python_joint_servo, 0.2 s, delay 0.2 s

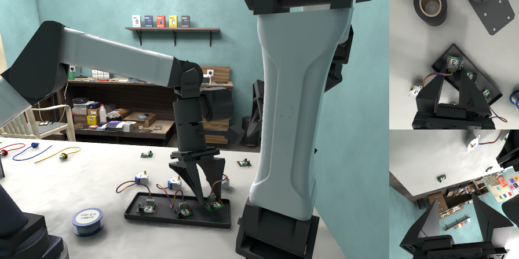R joints -20 -9 120 43 47 -33, 366 -305 921, 53 54 -66, -49 83 28, 75. L joints 63 55 49 72 71 103, 213 -203 839, -25 -22 -94, -64 77 -2, 34. Camera -183 -252 1092, 94 19 -29, 21 -98 2
right.servo_j([-0.345, -0.150, 2.103, 0.742, 0.819, -0.584])
right.gripper.move(0.075)
left.servo_j([1.094, 0.955, 0.849, 1.249, 1.246, 1.795])
left.gripper.move(0.034)

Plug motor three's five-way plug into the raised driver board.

left.servo_j([1.085, 1.008, 0.815, 1.248, 1.246, 1.735])
left.gripper.move(0.024)
